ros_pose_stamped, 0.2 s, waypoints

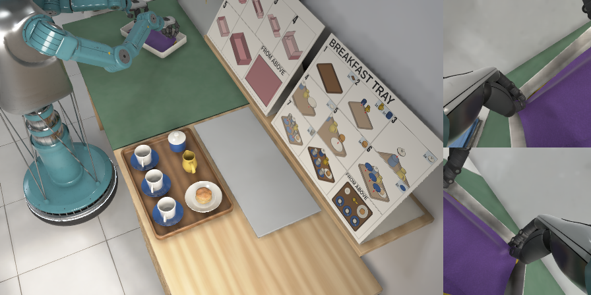R 677 -110 47, 21 2 -98, 97 9 21, 0, tips 13 39 123, 24 47 125, 4 57 124. L 673 88 42, 21 2 -98, -97 -9 -21, 0, tips 14 -37 123, 21 -48 125, 4 -52 123. Base. Camera -411 -1564 1392, 44 46 -77, 71 -70 -1
right_pose: {position: {x: 0.6768, y: -0.1096, z: 0.0474}, orientation: {x: 0.670, y: 0.735, z: 0.077, w: 0.071}}
right_gripper: {position: 0.0000}
right_thumb: {thumb_x: 0.0129, thumb_y: 0.0387, thumb_z: 0.1225}
right_index: {index_x: 0.0240, index_y: 0.0469, index_z: 0.1246}
right_middle: {middle_x: 0.0043, middle_y: 0.0571, middle_z: 0.1237}
left_pose: {position: {x: 0.6727, y: 0.0881, z: 0.0422}, orientation: {x: -0.735, y: 0.670, z: -0.070, w: 0.076}}
left_gripper: {position: 0.0000}
left_thumb: {thumb_x: 0.0139, thumb_y: -0.0366, thumb_z: 0.1230}
left_index: {index_x: 0.0209, index_y: -0.0479, index_z: 0.1247}
left_middle: {middle_x: 0.0041, middle_y: -0.0523, middle_z: 0.1231}
base: {forward: 0.0000, left: 0.0000, turn_left: 0.000}

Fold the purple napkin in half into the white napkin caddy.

right_pose: {position: {x: 0.6767, y: -0.1096, z: 0.0430}, orientation: {x: 0.669, y: 0.735, z: 0.077, w: 0.071}}
right_thumb: {thumb_x: 0.0170, thumb_y: 0.0480, thumb_z: 0.1189}
right_index: {index_x: 0.0196, index_y: 0.0361, index_z: 0.1196}
right_middle: {middle_x: 0.0043, middle_y: 0.0573, middle_z: 0.1236}
left_pose: {position: {x: 0.6596, y: 0.0866, z: 0.0328}, orientation: {x: -0.734, y: 0.670, z: -0.071, w: 0.080}}
left_thumb: {thumb_x: 0.0170, thumb_y: -0.0478, thumb_z: 0.1199}
left_index: {index_x: 0.0196, index_y: -0.0368, index_z: 0.1195}
left_middle: {middle_x: 0.0041, middle_y: -0.0521, middle_z: 0.1225}
base: {forward: 0.0001, left: 0.0001, turn_left: 0.000}
